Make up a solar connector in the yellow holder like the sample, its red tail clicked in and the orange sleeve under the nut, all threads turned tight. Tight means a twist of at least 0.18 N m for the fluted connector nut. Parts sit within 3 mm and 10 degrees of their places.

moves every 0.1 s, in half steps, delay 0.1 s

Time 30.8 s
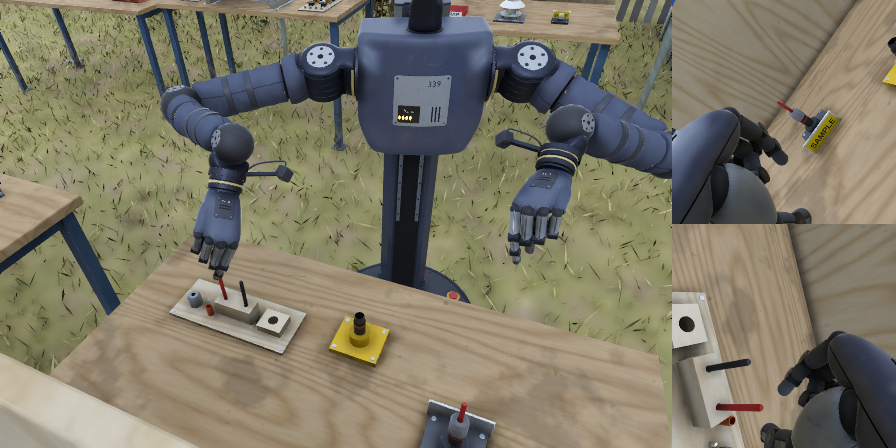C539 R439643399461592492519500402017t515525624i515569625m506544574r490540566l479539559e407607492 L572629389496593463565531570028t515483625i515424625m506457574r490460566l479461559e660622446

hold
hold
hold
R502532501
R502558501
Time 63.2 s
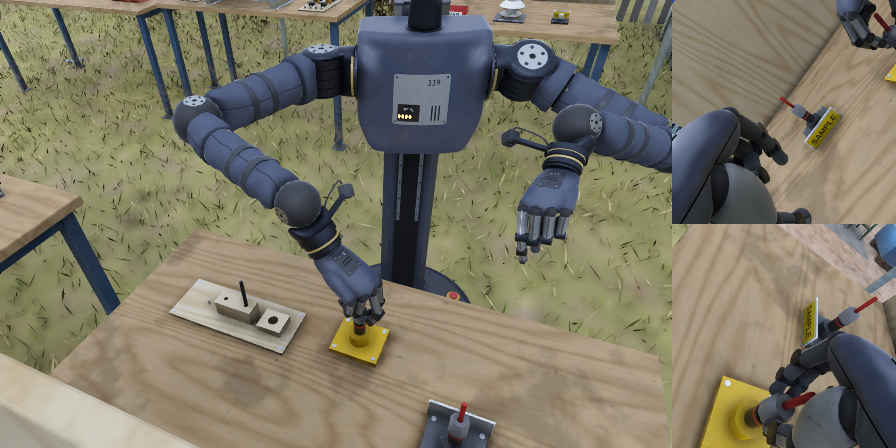C539 R503653379500600500580500439018t515530624i523563625m506563624r490543556l478542551e429595450 L573629389495593464564531570028t515483625i515424625m506457574r490460566l479461559e662621449

R500502500500574500500
R501502498500576500500
R501502498500584500500
R501502498500598500500e548492458
R501502498499606502500
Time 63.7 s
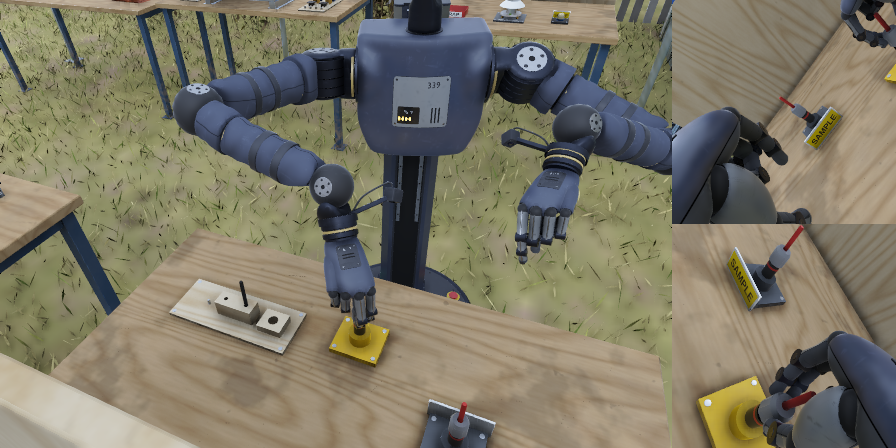C539 R503653379500600500515500401018t514530624i523563625m506563624r490543556l478542551e432589447 L573629389495593464564531570028t515483625i515424625m506457574r490460566l479461559e662622449

R499502498501610502500
R499502498502610501500e585502446
R498502499502610501500
R498502499501586502500
R500502500501542502500
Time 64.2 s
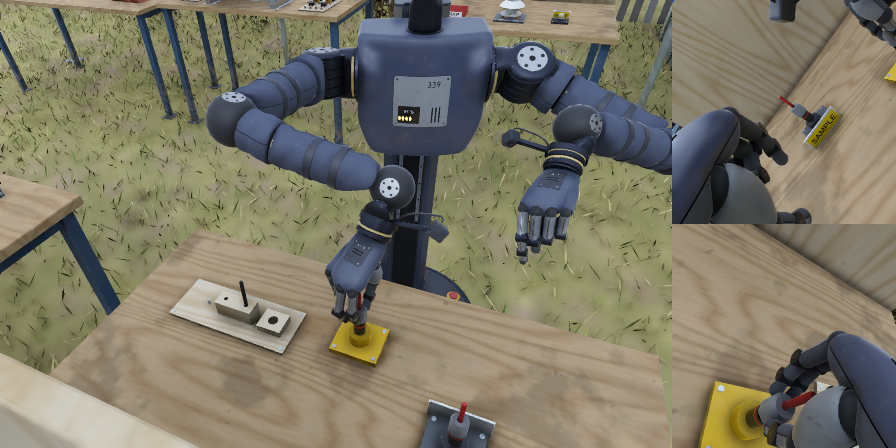C539 R503653379501600499425500433018t514530624i523563625m506563624r490543556l478542551e451590434 L574630389495593464564531570028t515483625i515424625m506457574r490460566l479461559e662621449

Rt504520494
hold
hold
Rt501511497i499495498m500496498
R498502499500498500500t499500500i500499500m500501500
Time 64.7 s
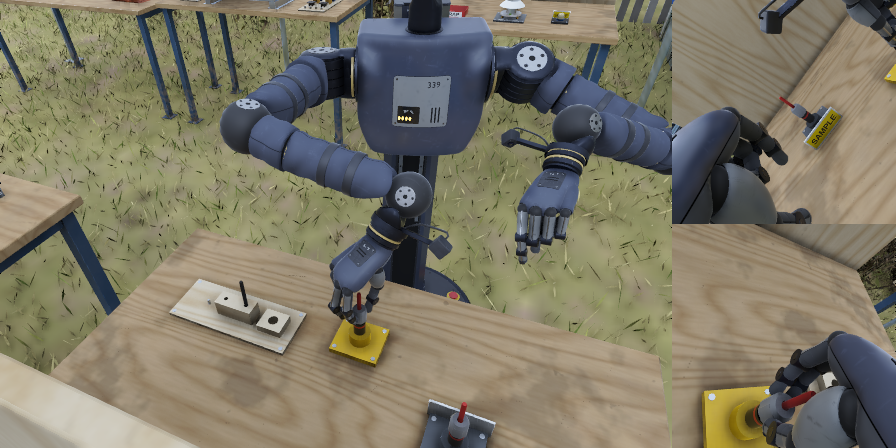C539 R503653379500600499415499448018t515530624i523563625m506563624r490543556l478542551e456591432 L574629389495593464564531570028t515483625i515424625m506457574r490460566l479461559e662621449

R498500499500496500500t499499500i500501500m500502500
R498500499500486500500t499498500i500503500m500503500
R500502500502446501500t500497500i500504500m500504500
R500500500502406501500t500496500i500504500m500504500e428482539
R498498501500384500500i500503500r500499501l500499501
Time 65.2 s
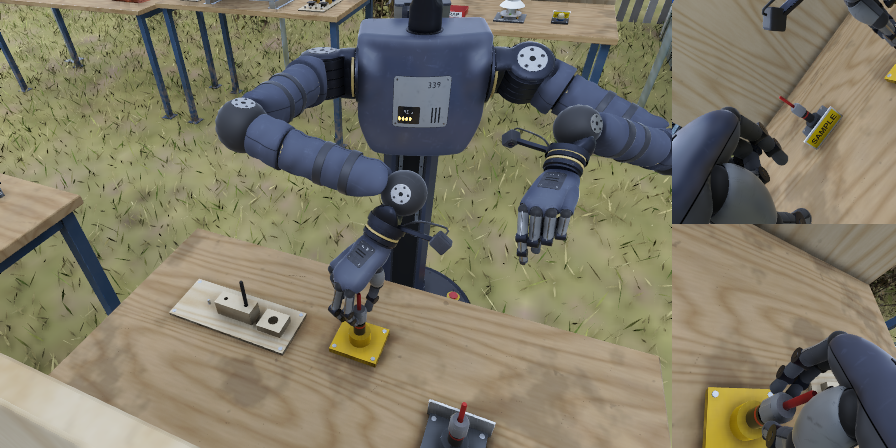C539 R503653378500600500426500433025t514527624i523566625m505567624r490543556l478542551e452590434 L574630388495593464564531570028t515483625i515424625m506457574r490460566l479461559e662621449

R497498503500382500500i500502500r500499502l500499504e411498559
R499500504500390500500t501499500i500502500r500498506l500499503
R502498501499400498500r500499504l501498504e446490547
R501498498499410498500m501501501l501499504
R499496498498422499500r500498503l501499504
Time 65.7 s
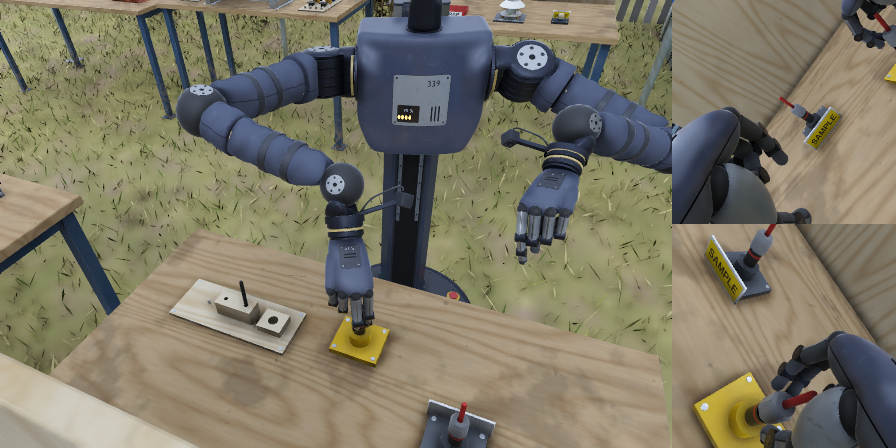C539 R503653379499600501518501402031t515523624i523570625m505569625r490541561l478540555e432588447 L573630388495593464564530570028t515483625i515424625m506457574r490460566l479461559e662621449

R500498500500430500500r500498503
R500500500501432498500r500499503l500500502
R498500499501430498500r500500502e501520496
R498500499498428499500
R500498500498428499500r500501502
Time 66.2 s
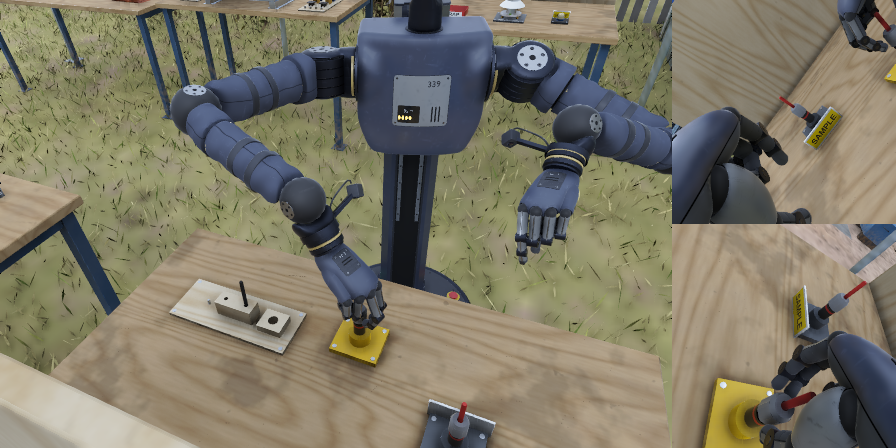C539 R502653379499600501576501435032t515523624i523570625m506570626r490540564l478539559e429591450 L574629388495593464564531570028t515483625i515424625m506457574r490460566l479461559e662621449

R502500501500422500500e528534471
R502500501499408502500
R502500501499396502500i501500500
R500502500500388500500e593512434
R500500500500382500500
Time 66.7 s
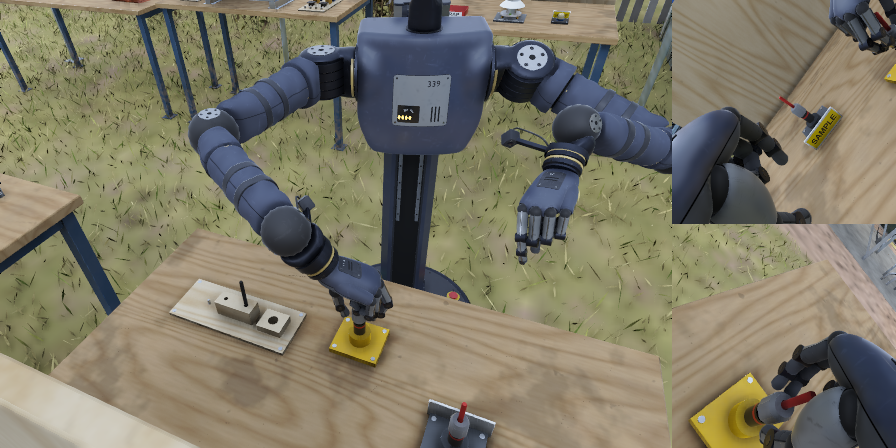C539 R502653379499600500600501508032t515523624i523570625m506570626r490540566l478539559e440600441 L574630388496593464564531570028t515483625i515424625m506457574r490460566l479461559e662621449

R502498501499378502500
R502500501501394502500
R502498501501440502500
R498498501499480504500
hold
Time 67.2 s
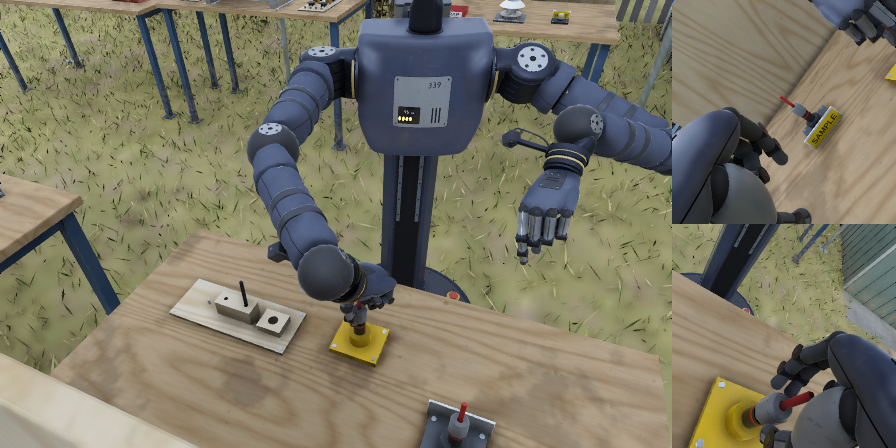C539 R503653379501600501554499584032t515523624i524570625m506570626r490540566l478539559e467601428 L574630388495593464564531570028t515483625i515424625m506457574r490460566l479461559e662621449

hold
hold
R502500499
R502500499
hold
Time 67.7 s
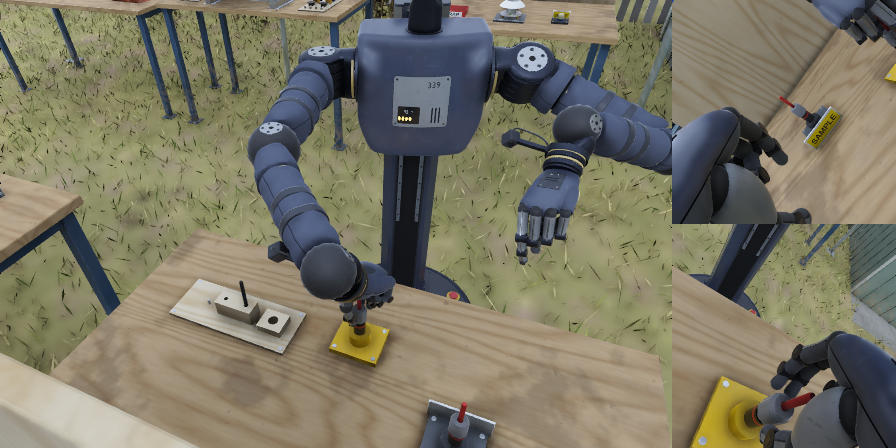C539 R503653379500600500553500585032t515523624i524570625m506570626r490540566l478539559e467600428 L574630388495593464564531570028t515483625i515424625m506457574r490460566l479461559e662621449

hold
hold
hold
R500500500500502500500t500505500i500495500m500494500
R500500500500504500500
R500502500500504500500i500495500m500494500
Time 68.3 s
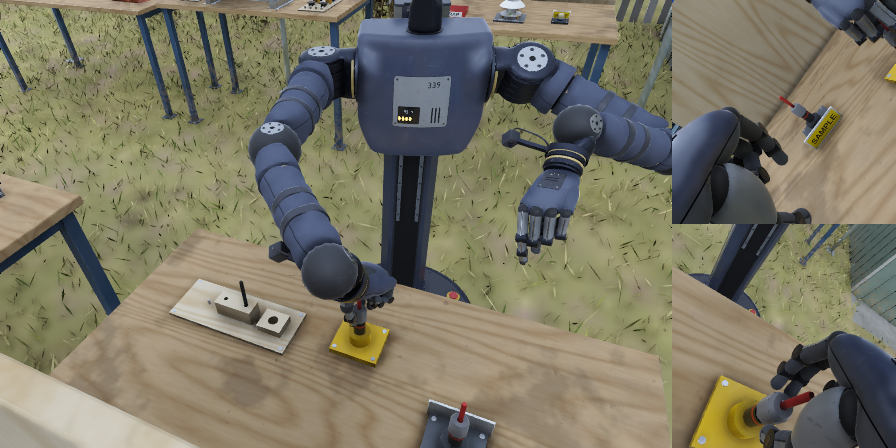C539 R503653379499600500553501585030t515524624i524569625m506569626r490540566l478539559e467600428 L574630388495593464564531570028t515483625i515424625m506457574r490460566l479461559e662621449

R500502500500512500500t500504500i500496500m500496500e489494501
R498502499500552500500t500505499m500497499
R498500499498596499500t502519494i498492497m499491496r500500497l501500498
R496500501499616498500t504531488i497486495m499486493e371504559
R498498501499620498500t505529489m499488494r500500497l501500497
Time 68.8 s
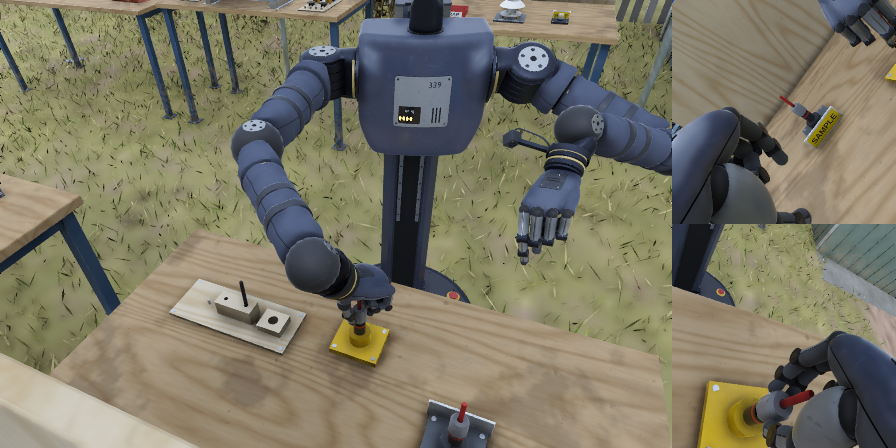C539 R503653378498600499581502559020t514529624i524564625m506563625r490540566l479539559e455600432 L574630388495593464564531570028t515483625i515424625m506457574r490460566l479461559e662621449

R499498502501616498500t505527490i498484495m500487495r500500497e401480564
R501498502499608498500t505524491i498485495m500488495r500500497l501500497
R501498502499594498500t505523492i498486496m500489496r500500497e446454547
R501498502499578498500t505521493i498489497m499491496r500500497l500500498
R501498502499570498500t505518494i498490497m500492497l500500498
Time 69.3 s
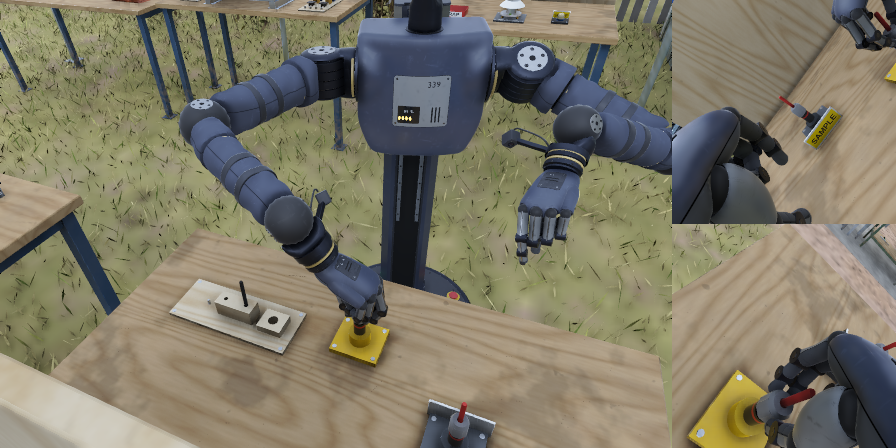C539 R502653378499600500593501463017t513530624i524564625m506562625r490540561l479539555e432594447 L574630388495593464564531570028t515483625i515424625m506457574r490460566l479461559e662621449

R502498501498568499500t505515495i498492497m500494497r500501497l500500498
R502500501500566500500t504513497i498492498m500495498l500501498
R504500501500564500500t504512497e507476498
R504500501500564500500t504514496i498491497r499501499
R502500501500570500500m500494498r499501499l500501499
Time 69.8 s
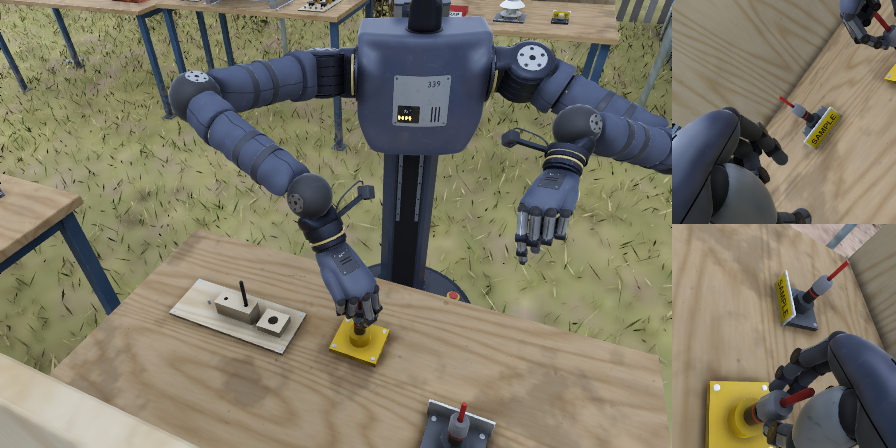C539 R502654379500600500553501415019t514530624i524565626m506562625r491541557l479540552e431584450 L574630388495593464564531570028t515483625i515424625m506457574r490460566l479461559e662621449

R502500501500582500500m500495498
R502500499498592501500t504516495i499490497m500494498r500501499l500501499
R502500499498602501500t503518494m500493497r500502499e562496452
R502500499499614502500i498489497
R502500499499620502500e593506442
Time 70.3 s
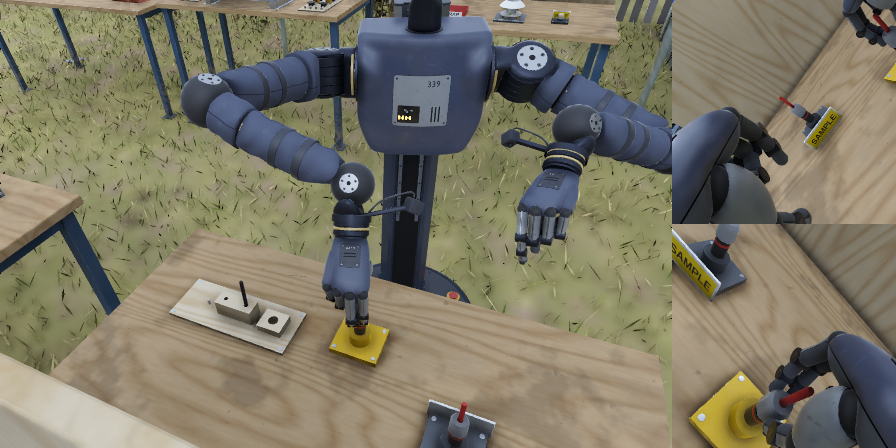C539 R502654379501600500478500402018t515530624i524564625m506561625r490542556l478541551e440583442 L573629389496593464564531570028t515483625i515424625m506457574r490460566l479461559e662621449

R502500499499618502500e595508449
R502500501499580502500
R502500501501534502500
Rt504517495i499490497m500494498
Rt504515496m500495498
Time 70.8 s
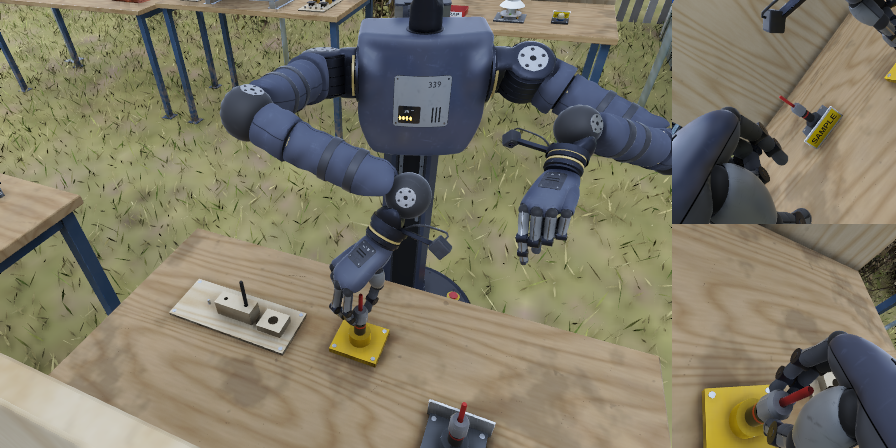C539 R503654379500600500415500448018t514530624i523565625m506562625r490543556l478541551e457585432 L574630388495593464564531570028t515483625i515424625m506457574r490460566l479461559e662621449

Rt503511497i499492498m500497499
hold
Rt502507499i499495499m500498500
R499500498498498499500t500501500i500499500m500499500
R499500498498496499500t500499500i500501500m500501500
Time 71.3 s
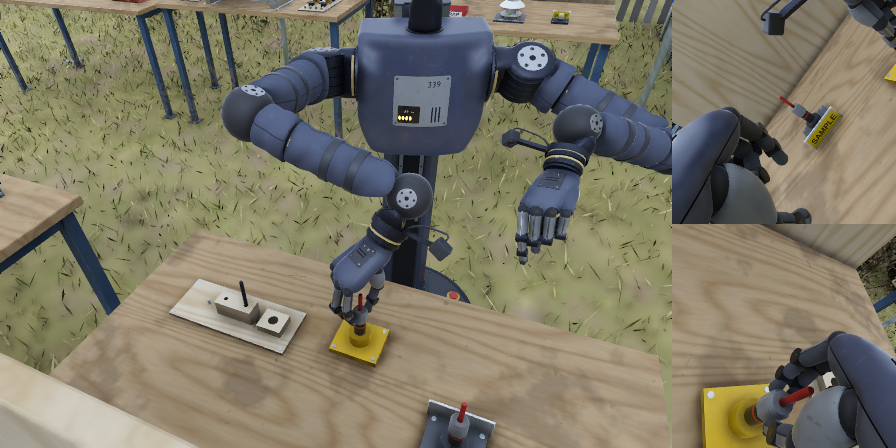C539 R503654379499600500414499448019t515530624i524565626m506562625r490543556l478541551e458585432 L574630388495593464564531570028t515483625i515424625m506457574r490460566l479461559e662621449

R500500500500496500500t500498500i500503500m500502500
R500502500500478500500t500497500i500504500m500504500
R500500500500434500500t500496500i500505500m500507500r500499501l500499501
R498498499500396500500i500503500r500500503l501497503e420488543
R498498501500382500500r500499504l500499504
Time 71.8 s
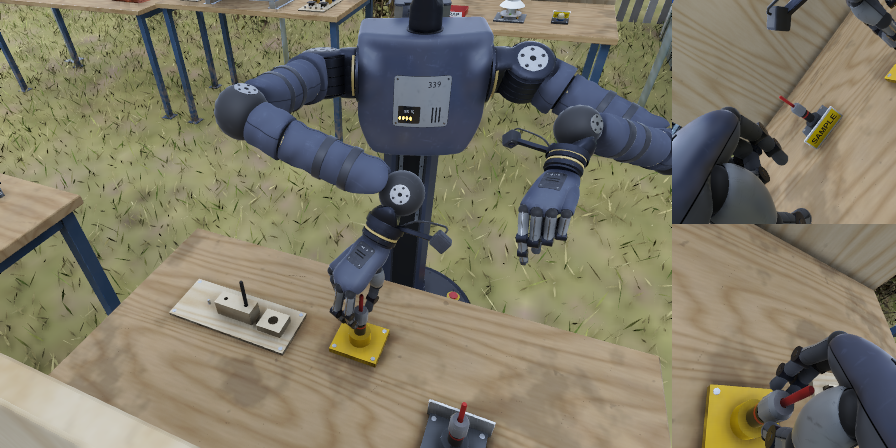C539 R503654379499600500429499429027t514526624i524569626m506566625r490543556l478541551e452584435 L574630388495593464564531570028t515483625i515424625m506457574r490460566l479461559e662621449

R499500504500384500500r500498507l500499503e416500556
R499500502500394500500t501499500l500501504
R501498498500406500500r500500503l501499504e454490541
R501500498501418498500r500500502l501500504
R500498500501428498500r500500502l501499502
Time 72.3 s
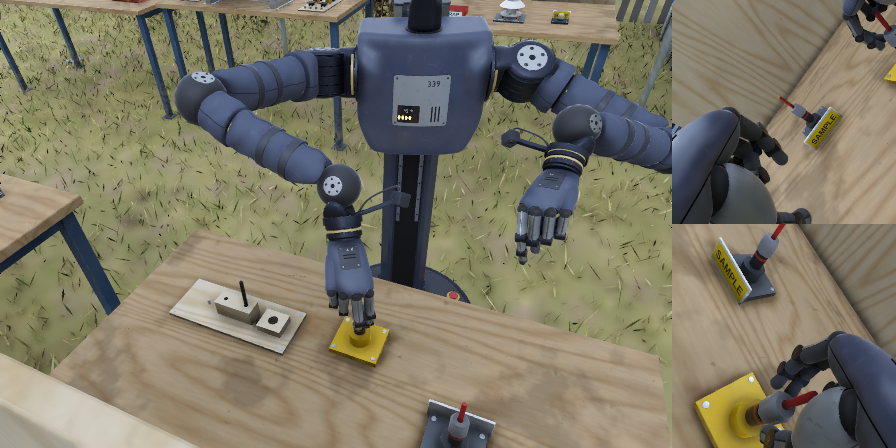C539 R502654379499600500521501402032t515523624i524571626m506570625r490541564l478540557e434583447 L574630388495593464564531570028t515483625i515424625m506457574r490460566l479461559e662621449

R498498499500434500500l500500502
R499498498498436499500r500499501l500500501
R501500498499436498500r500499501e496522499
R500500500500436500500
R500498500500434500500
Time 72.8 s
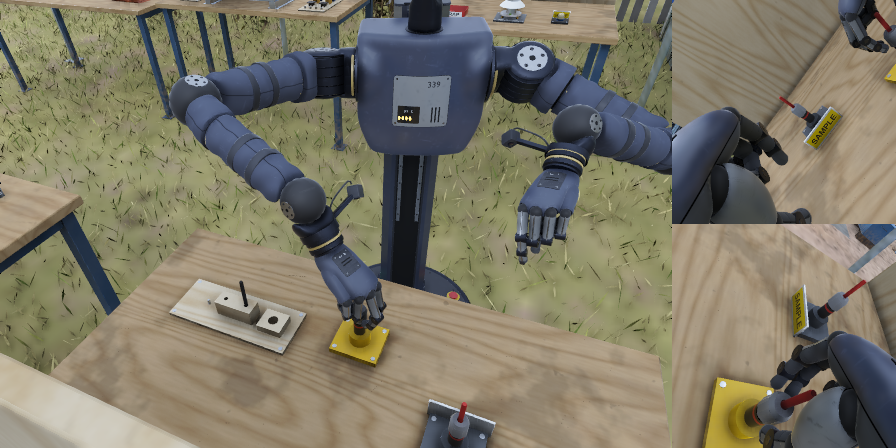C539 R502653379500600500571500429032t515523624i524571626m506570625r490541566l479539560e430586450 L574629388495593464564531570028t515483625i515424625m506457574r490460566l479461559e662621449

R500502500500430500500
R500502500500416500500
R500500500499402502500e559530451
R502500501499392502500
R502500499500384500500
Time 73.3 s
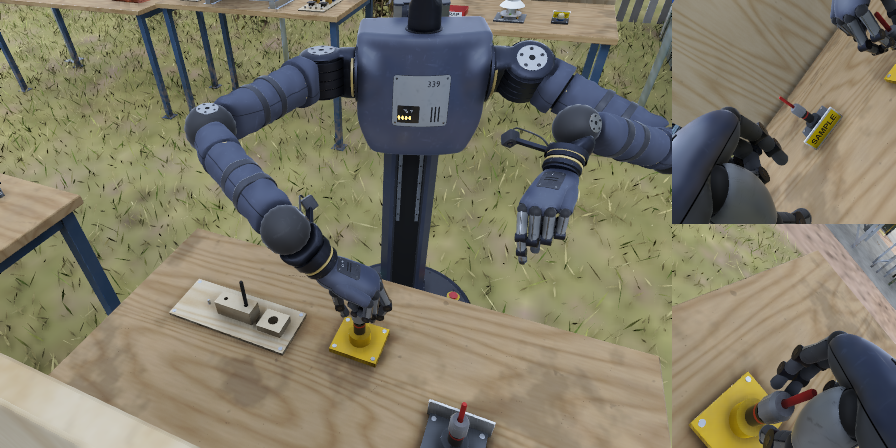C539 R502654379499600500600501501032t515523624i524571626m506570625r490540566l479539560e438597442 L573629388496593464564531570028t515483625i515424625m506457574r490460566l479461559e662621449

R502502501500380500500e624504435
R502500501499382502500
R500496500499418504500
R499498502501466504500
hold
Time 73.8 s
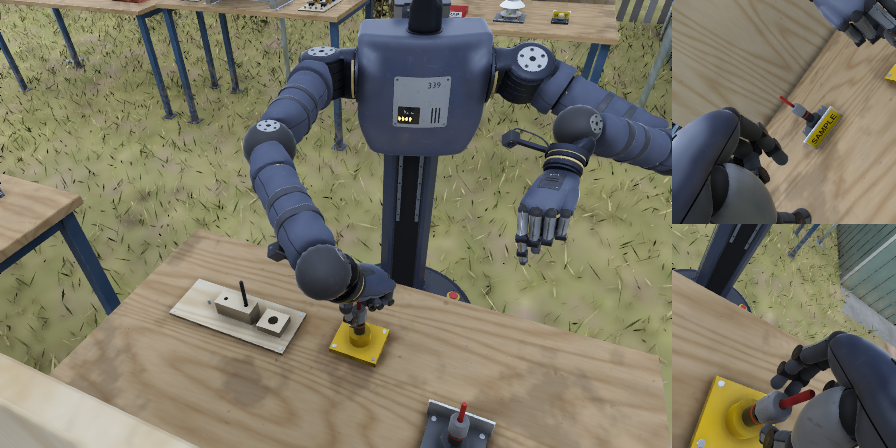C539 R503653379501600500555500584032t515523624i524571626m506570625r490540566l479539560e466599428 L574630388495593464564531570028t515483625i515424625m506457574r490460566l479461559e662621449

R496500501499500502500
Rt500502500i500496500m500497500
R501500498500502500500t500505500i500493500m500495500
R501500498500504500500m500495500
R500500500500504500500t500504500i500495499m500495500
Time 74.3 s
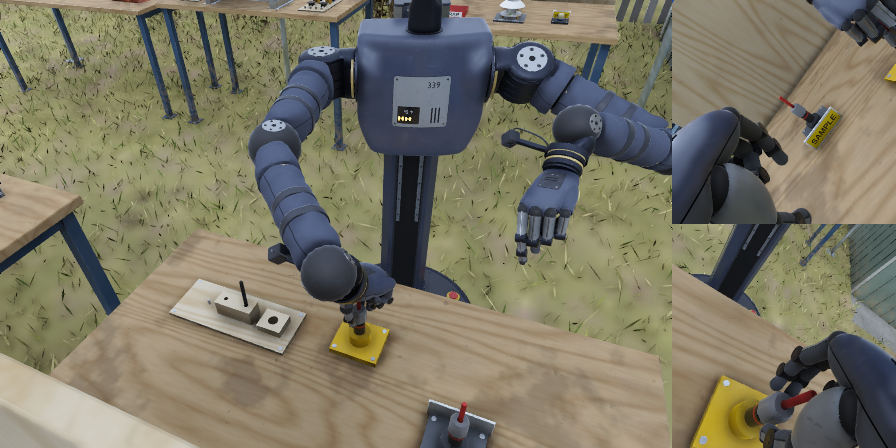C539 R503653379500600500553500585028t515525624i524567626m506568625r490540566l479539560e468599428 L574630388495593464564531570028t515483625i515424625m506457574r490460566l479461559e662621449

R498500501500508500500t500501500
R498500499500544500500t501508498i499494498m500497498r500500499l500500499
R499500498498588501500t502518494i498490497m500493496r500500497l501500497e400494535
R496500499498614499500t503526491i497487496m500490495
R496500499499620498500t503527490i497485495m499489495r500500497
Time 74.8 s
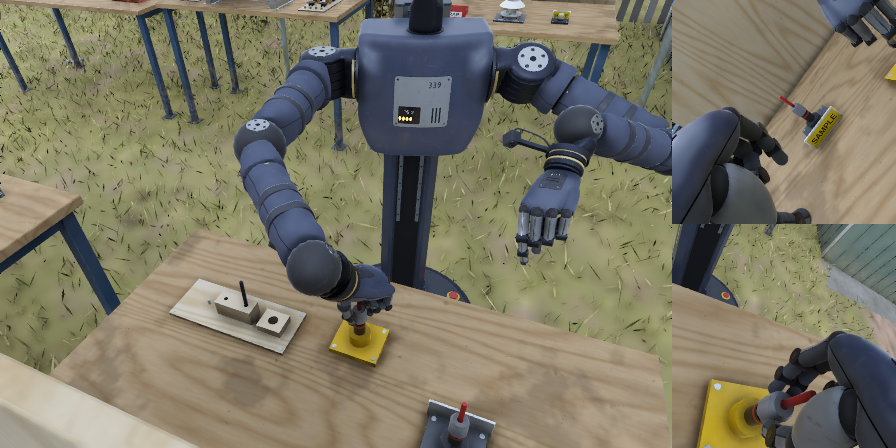C539 R503654378499600500578501563019t515529624i524564625m506563624r490540565l479539559e457599432 L574630388495593464564531570028t515483625i515424625m506457574r490460566l479461559e662621449

R496498499499616498500t504529489i497483494m499487495r500500497l501500497e397484563
R499498498499608498500t504527489
R499498498499596498500t503525490i497483494m500488495r500500497e444458548
R499498498499580498500t503522492i497486495m500491496r500500497l500500498e467446534
R499498498499570498500t502516495i498489497m500494497l500500498
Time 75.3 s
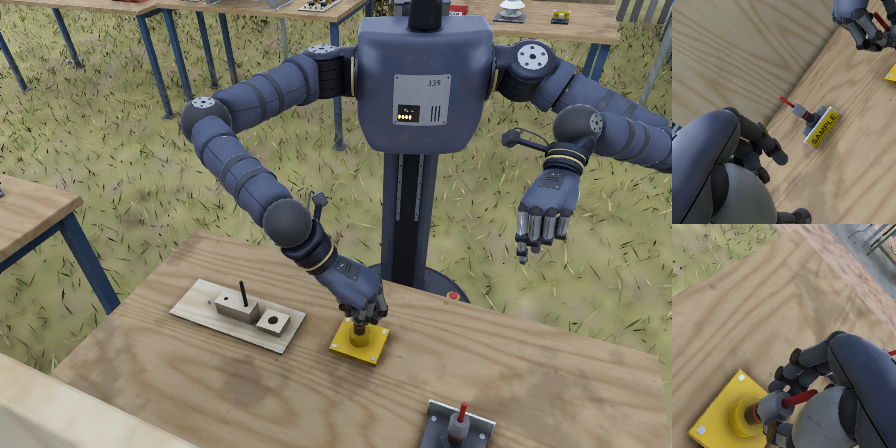C539 R502654378499600500594501467018t515530624i524564625m505562624r490540561l480539555e433593446 L574630389495593464564531570028t515483625i515424625m506457574r490460566l479461559e662621449

R498498499500566500500t502512496i499491497m500496498r500501497l500501498e501436511
R500500500500564500500t501510497i499492498m500497499
R499500502500562500500l500501499e512454502
R499500502500560500500r499501499l500501499e505494497
R498500499500562500500t503513496i498491497m500494497e499514496
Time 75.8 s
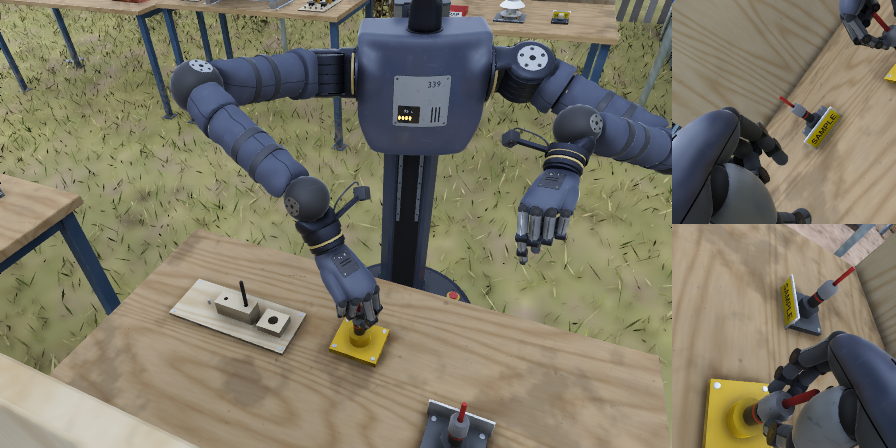C539 R502654378499600500558500419019t514529624i524564625m506563625r491541557l479540552e433578449 L574630388495593464564531570028t515483625i515424625m506457574r490460566l479461559e662621449

R496500499500570500500r499501499l500501499
R496500499500582500500t503516496i498489497m500493498r500502499
R498500499498590499500t503518495i498488497m500493498
R500500500498602499500t503519495m500492498e562498454
R500502500500614500500t503521493i497487496m500492496e583494446
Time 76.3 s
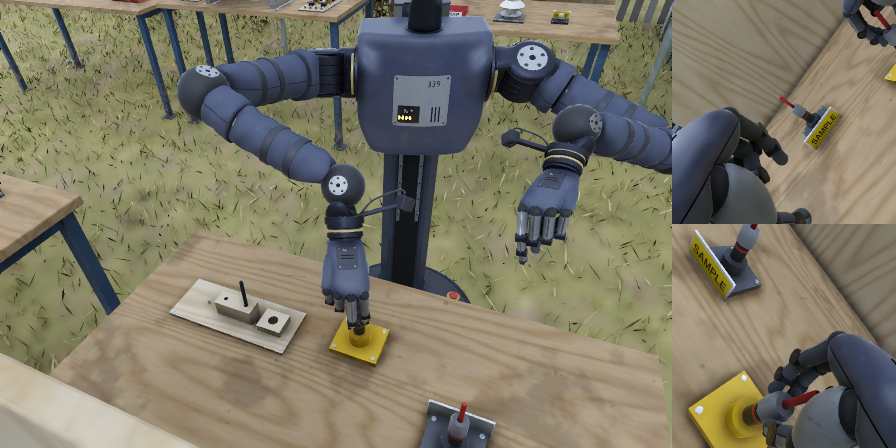C539 R501654379500600500493500400018t515529624i524563626m506562625r490542556l478541551e438580445 L574630389495593464564531570028t515483625i515424625m506457574r490460566l479461559e662621449

R500502500500620500500
R501502502500614500500t503520494i498488496m500493497e587512453
R499502502502572501500t503517495i498490497m500494498
R499500502502526501500t504516496m500495498
Rt504514496i498491497
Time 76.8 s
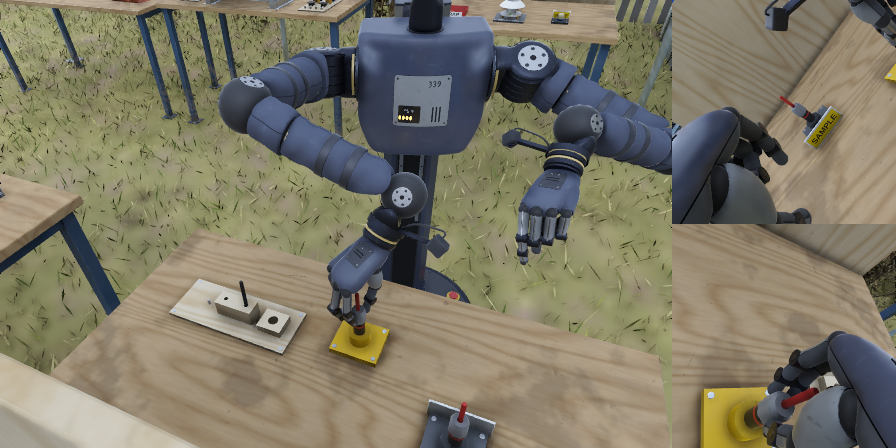C539 R502654379500600499415499447018t514529624i524562626m506562625r490543556l478541551e457581433 L574630388495593464564531570028t515483625i515424625m506457574r490460566l479461559e662621449

Rt503510498i499493498m500497499
Rt502506499i499495499m500499500
Rt500502500i499498500
R498500499500496500500t499500500i500501500m500501500
R498502499500494500500t500499500i500502500m500502500
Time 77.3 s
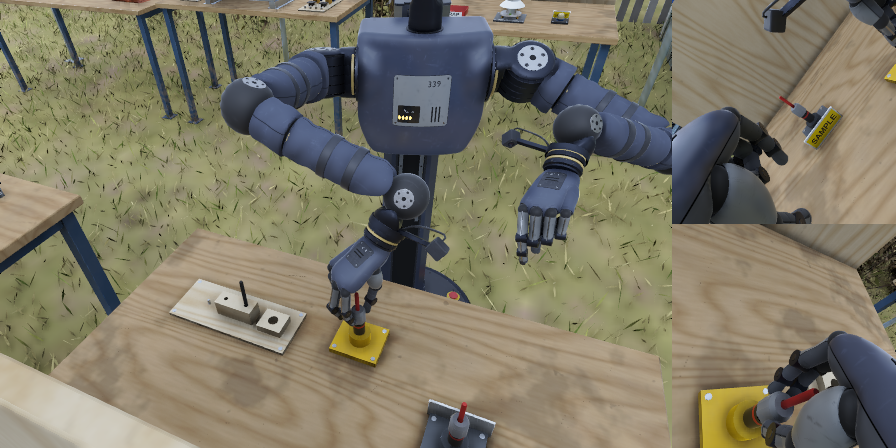C539 R502654379500600500414500448020t515528624i524563626m506562625r490543556l478541551e458581433 L574630388495593464564531570028t515483625i515424625m506457574r490460566l479461559e662621449

R499502502500488500500t500498500i500503500m500504500
R500500500500448500500t500496500i500504500m500505500
R501500498500404500500t500495500i500506500m500506500r500500503l500500503e428486539
R499498502500384500500t500498500i500504499r500499504l500499503
R499498504500382500500r500498507l501498506e412500557
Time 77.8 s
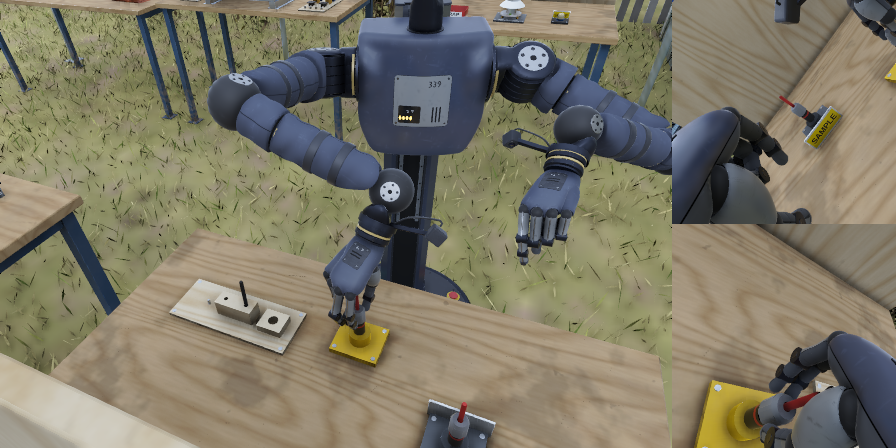C539 R502654379499600500440500420030t515523625i524568626m506568625r490543556l478541551e450580437 L574630388495593464564531570028t515483625i515424625m506457574r490460566l479461559e662621449

R499498502500392500500r500499504l500499503
R502498499500404500500r500501503e450494541
R502498499501414498500r500500502l500500502e467486532
R501496498499424498500
R501498498499434498500r500500502
